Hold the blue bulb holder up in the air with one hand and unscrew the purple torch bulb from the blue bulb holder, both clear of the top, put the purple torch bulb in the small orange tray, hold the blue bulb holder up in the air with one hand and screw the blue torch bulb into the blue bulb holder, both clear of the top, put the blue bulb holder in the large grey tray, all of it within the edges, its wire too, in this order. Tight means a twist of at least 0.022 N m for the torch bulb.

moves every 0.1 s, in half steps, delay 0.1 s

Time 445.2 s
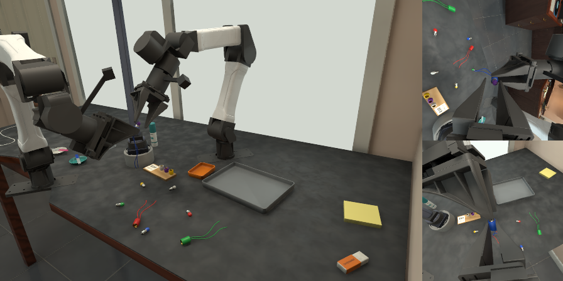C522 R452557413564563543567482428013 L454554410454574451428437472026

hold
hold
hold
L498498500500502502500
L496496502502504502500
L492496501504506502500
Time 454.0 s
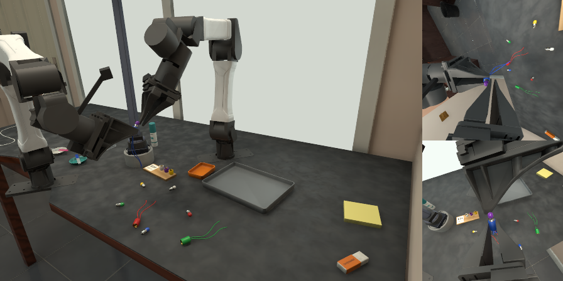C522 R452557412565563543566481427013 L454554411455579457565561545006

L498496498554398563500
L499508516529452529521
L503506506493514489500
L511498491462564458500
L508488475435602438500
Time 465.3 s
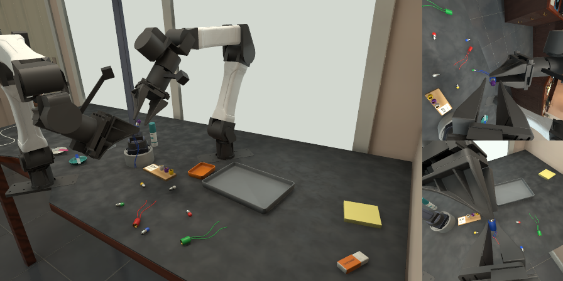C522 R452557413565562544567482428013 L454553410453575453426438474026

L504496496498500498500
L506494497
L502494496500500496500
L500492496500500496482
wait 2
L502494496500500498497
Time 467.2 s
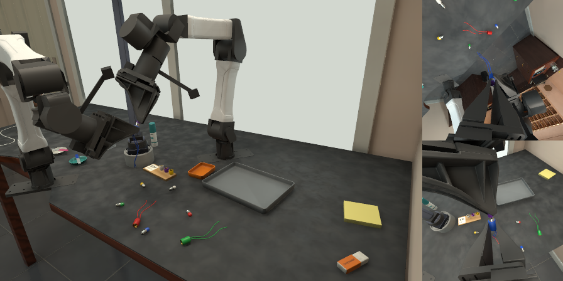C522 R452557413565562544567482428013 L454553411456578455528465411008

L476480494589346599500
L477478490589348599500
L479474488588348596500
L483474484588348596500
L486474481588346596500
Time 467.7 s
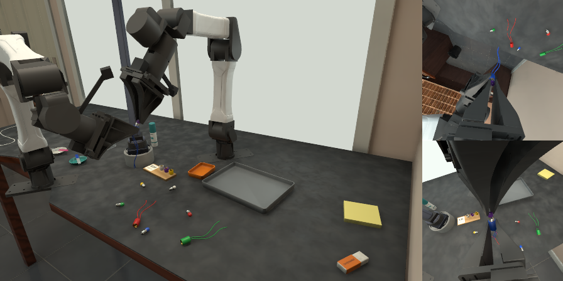C522 R452556412565562544566481428013 L453552412454578458588533466008

L490476475586344596500
L496478474586344594500
L503484472586344592500
L510492477583352584500
L512508499561394554500
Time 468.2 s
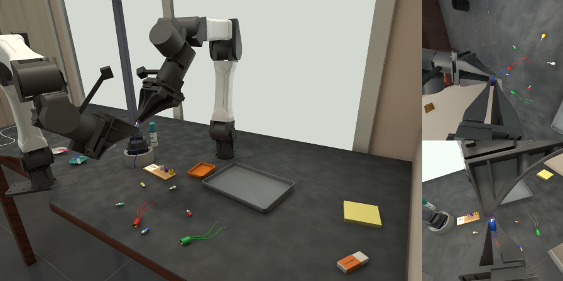C522 R452556412565562544566481427013 L452552411451576458550564559008

L514522517534448519518
L523524508496508482500
L529520495465556449500
L525512486438596430500
L520506482425624417500
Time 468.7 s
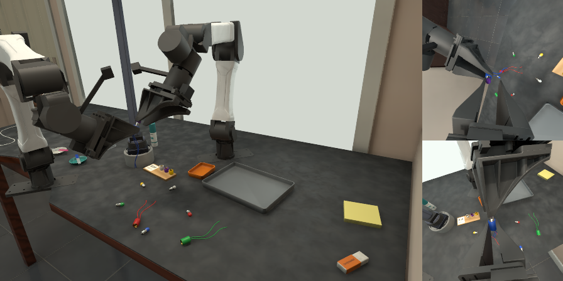C522 R452556412565562544566482428013 L454553411454578457548562562026

L515504487418640410500
L514504495414648406500
L514504495412652404500
L519500490410650403500
L516484481404646403500
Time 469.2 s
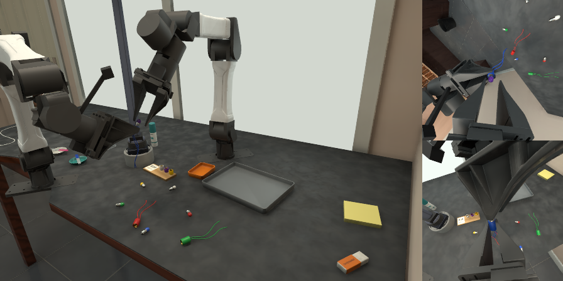C522 R452556412565562544566482428013 L454552410456577454590537475026

L512470475398644406500
L508476477400646404500
L506484478402648405500
L502486482402648405500
L499490486402648405500
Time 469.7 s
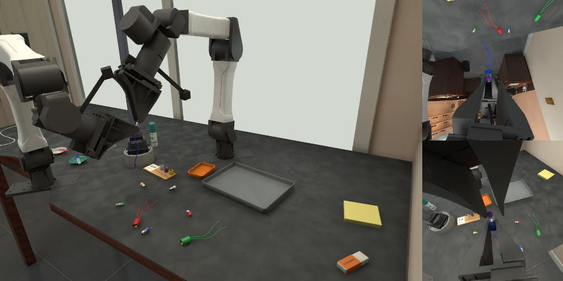C522 R452556412565562544566482428013 L453551409454575452530462412026

L495488488402648405500
L489486489404646409500
L495486488411634416500
L501488486421618424500
L507492489435592440500
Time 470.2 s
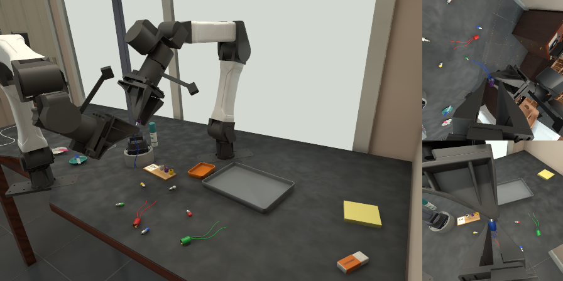C522 R452556412565562544566482428013 L454553410454575453451434443026

L507492491452568455500
L505492490467544471500
hold
hold
hold
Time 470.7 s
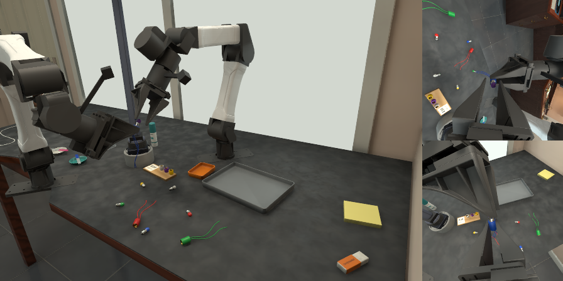C522 R452556412565562544566482428013 L455552409455575452426438473026

hold
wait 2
L498498502500502502500
L493498505504504502500
L489498507
L487498509506504503482
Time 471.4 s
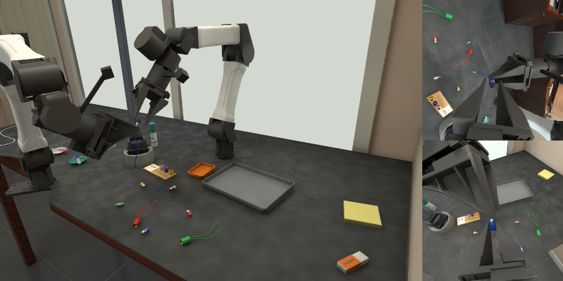C522 R452556412565562544566482428013 L454552409454575452425439475026

L487498507
hold
L492498503504502502497
hold
hold
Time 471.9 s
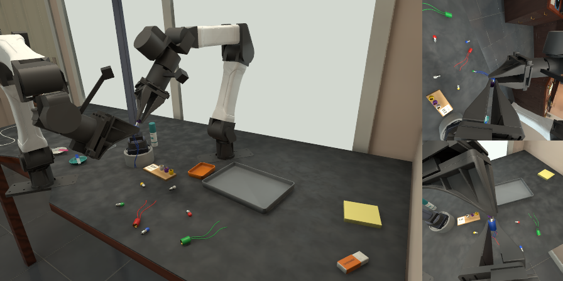C522 R452556412565562544566482428013 L454552409454575453425438475008

L494498503506496505500
L499504508524464522500
L505508512546424542500
L505510514569392563500
L503510514583368576500
L499508516591356585500
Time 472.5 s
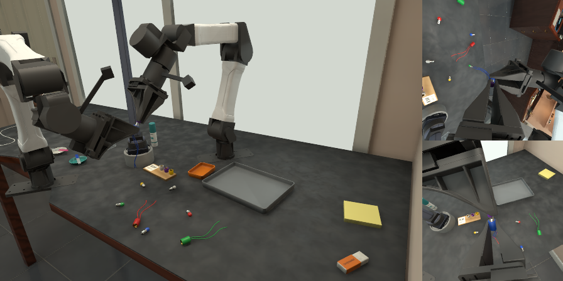C522 R452557413565562544567482427013 L454553410455576454454435439008

L495504516594350589500
L487500513594348593500
L481494508594346595500
L476486500592346597500
L473478491589346599500
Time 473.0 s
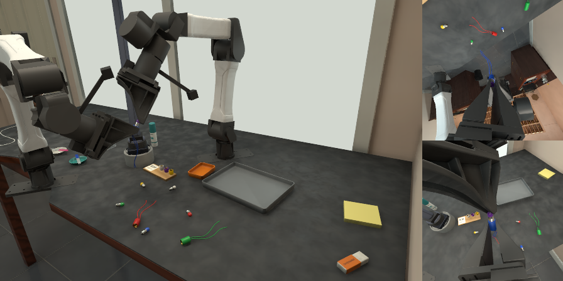C522 R452557412565562544566482427013 L454553411456579457554484417008

L475474488587346598500
L477472484585346598500
L482470480585344598500
L484470476584344596500
L490474473584344594500
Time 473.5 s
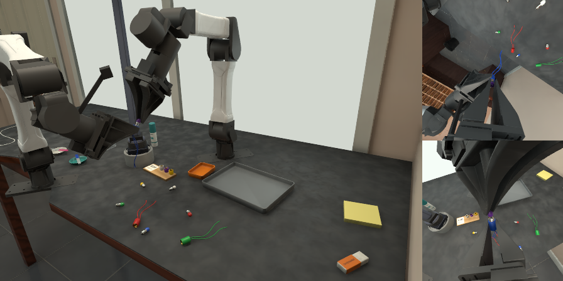C522 R452556412566562543566481427013 L453552412453579459587549495008

L497476470582344592500
L505482470584344590500
L510490477581350584500
L514508499561392554500
L516522518534446519518
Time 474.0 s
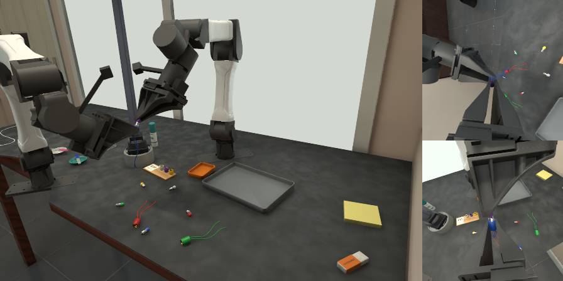C522 R453556412566562544566481427013 L452551411450576458537562569008

L525522508496506480500
L531516491463556448500
L526510484438596430500
L520506482425624417500
L517506488418640410500
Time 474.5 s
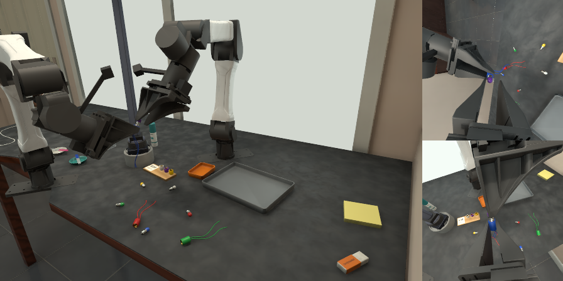C522 R452556412565562544566482427013 L454552410455578456561563549026

L517506493416648406500
L517504493414652404500
L517500488410650403500
L514486481404648403500
L510472475398646406500
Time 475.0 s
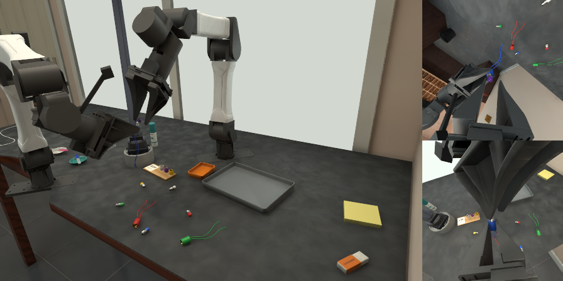C522 R452556412565562544566482427013 L454552410456577454587524457026

L506476474400646406500
L506482474402648407500
L502484480400648406500
L501488484400648404500
L497486486400648404500
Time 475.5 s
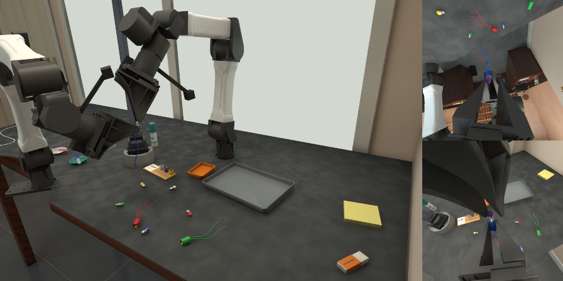C522 R452556412565562544566482427013 L454552409454575453520457412026

L491484487404646409500
L493486489411636418500
L495490493422620431500
L496494496439594444500
L496494498454570460500
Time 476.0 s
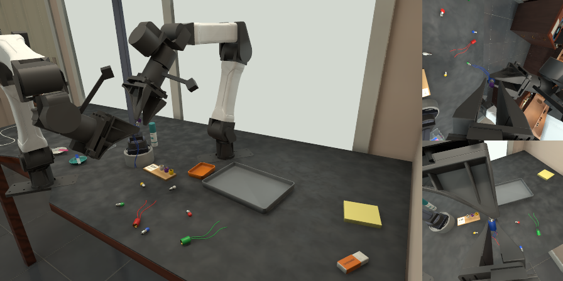C522 R452556412565562544566482427013 L455553410454575453440435454026

L494492495468548475500
hold
hold
hold
L500496498496502500500
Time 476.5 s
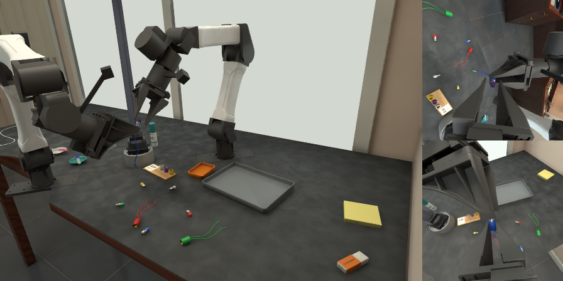C522 R452556412565562544566482427013 L454552409453575453426438475026

L504496498500498498500
L502496500
L498496500502498498482
hold
L498494500
L500496500500498498497
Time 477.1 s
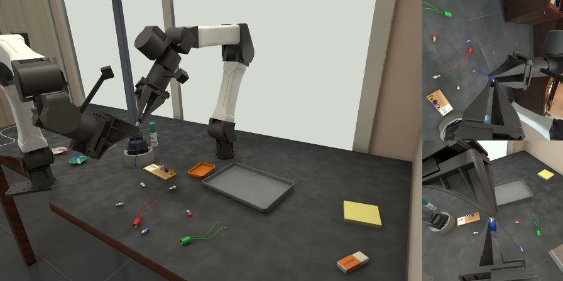C522 R452556412565562544566482427013 L454552409453575454425438475009

hold
hold
L500496500504492502500
L504500504524460520500
L507506511546424540500
L507508515569390561500
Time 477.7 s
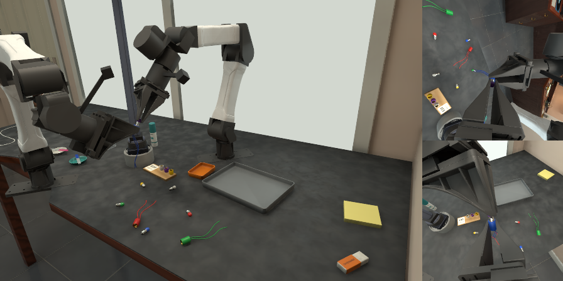C522 R452556412565562544566482427013 L454552410454576454432437464008

L505508516581368576500
L500506518589356584500
L495502516592350589500
L489498515594348591500
L483492510594346593500
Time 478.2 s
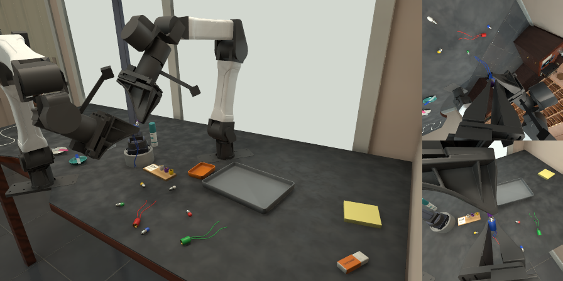C522 R452556413565562544566482427013 L455553411456578455508454412008

L478486500592346597500
L475478492587346598500
L475474488587344598500
L477472486585344598500
L482470482586344596500
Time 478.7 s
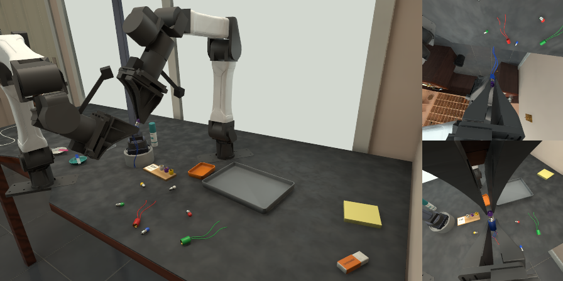C522 R452556412565562544566482427013 L454553412455579458583520448008

L484470476584344596500
L490474473584344594500
L497476472584344594500
L503480472584342590500
L508488477582348586500
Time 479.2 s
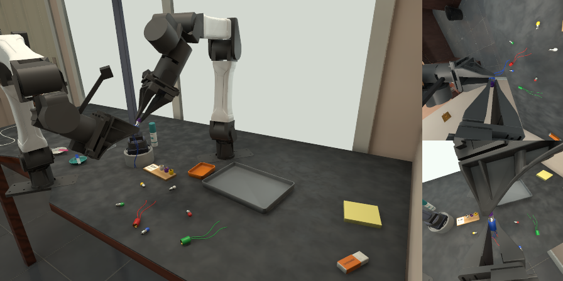C522 R453556412566561544566481427013 L452551411451577459565563543008

L509498491572374565500
L510506505560408546500
L516494503538440528500
L522478500519462516500
L526470498
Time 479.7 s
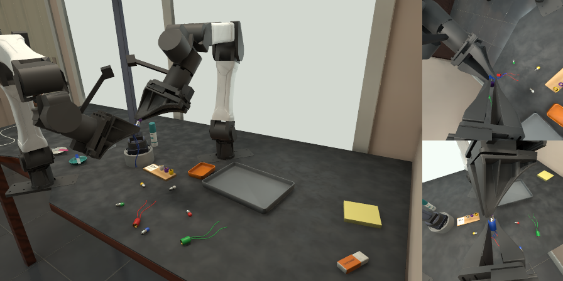C522 R453556412566561544566481428013 L452551411450576459514554583008

L528466501500484504500
L528466501
hold
hold
hold
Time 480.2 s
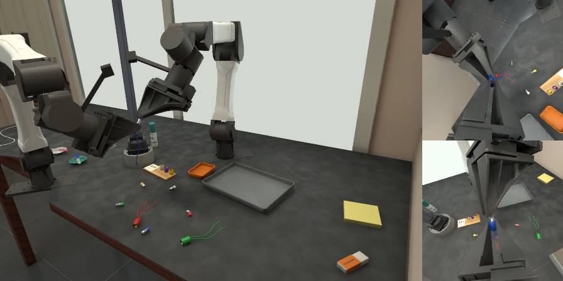C522 R453555413566559545566481428013 L453549412449576460511552585008

hold
L517484492494492495500
L513494485
L512500483497490492500
L510504481497486490500
L510506481
L510506481497486490500
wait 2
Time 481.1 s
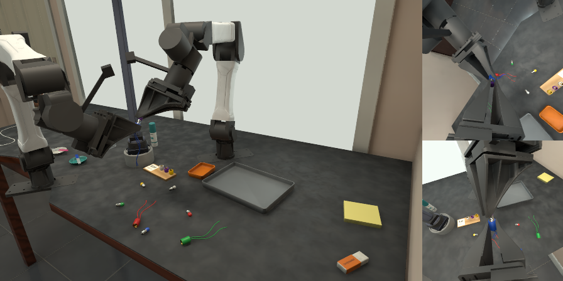C522 R453555413566560545566481428013 L452550412452577459510551585008

L512502481
hold
L512502481497490494518
hold
hold
hold
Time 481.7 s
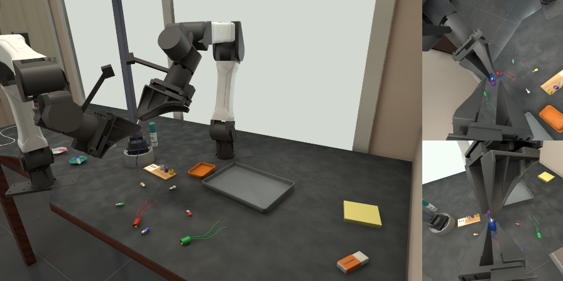C522 R453556413565561545567482428013 L453551411454578457509552585026

L505498488495502493500
L509502495478536476500
L512506499460574452500
L518506502440610432500
L522508502429634419500
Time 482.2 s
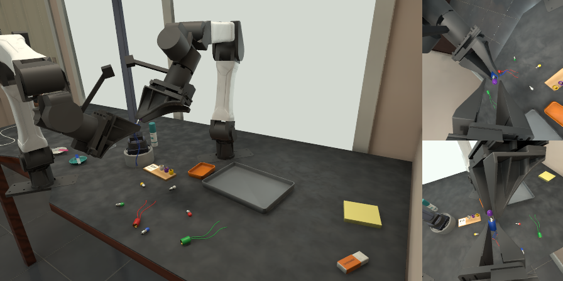C522 R453556413565561545567482428013 L454551410456579457526557578026

L524508502422646410500
L524510500418652406500
L522508498416656404500
L521504494415656402500
L517492488411652401500
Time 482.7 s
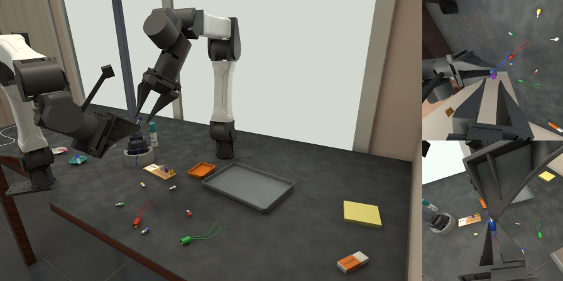C522 R453556413565561545567482428013 L455550410457579455587549503026

L514482481406650403500
L510482479406650403500
L510488477406650403500
L508488477406650403500
L508490481404650403500
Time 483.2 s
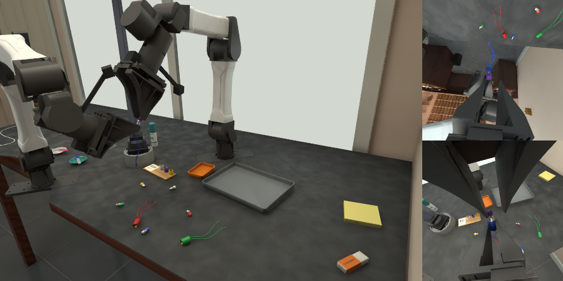C522 R453556413565561545567482428013 L454549409456577453560487421027

L507492485404650403500
L509494489405648401500
L513500491405648401500
L521506494408642403500
L527508494423616417500
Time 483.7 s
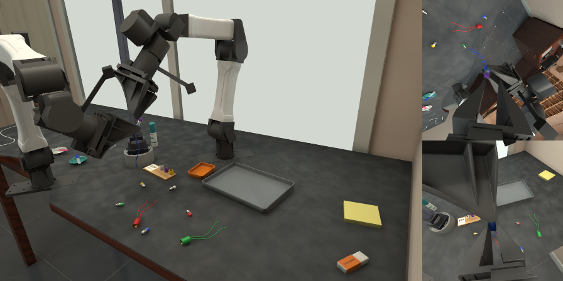C522 R453556412565562544566481428013 L451549410450573454469435431026

L529508493440584434500
L531506487
L530500483473524469500
L521496486
hold
